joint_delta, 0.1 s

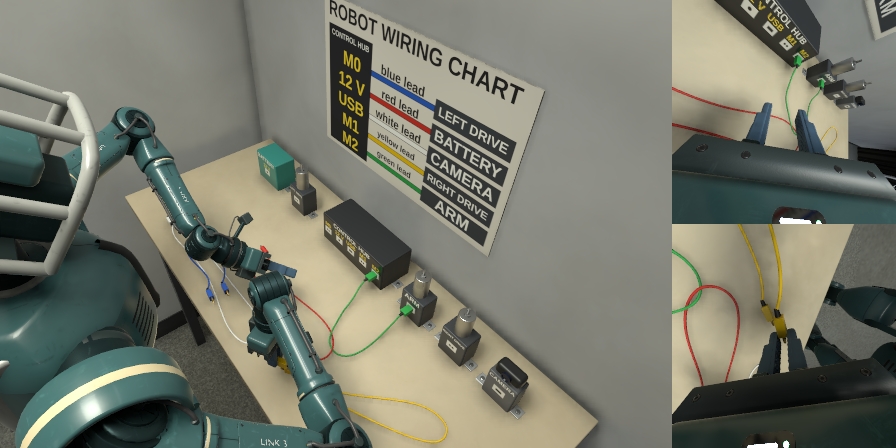R joints 49 26 -74 115 59 -104 -36, 320 -64 77, -7 -4 -100, -88 -46 8, 11. L joints 86 43 -125 125 -2 -51 -35, 450 83 123, 71 -40 -58, 0 -82 57, 34. Torso joints 496. Base. Camera 123 -541 954, 43 57 -70, 80 -61 0

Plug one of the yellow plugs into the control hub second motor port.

R568480477404616523629489 L501500500501501500500500 T499
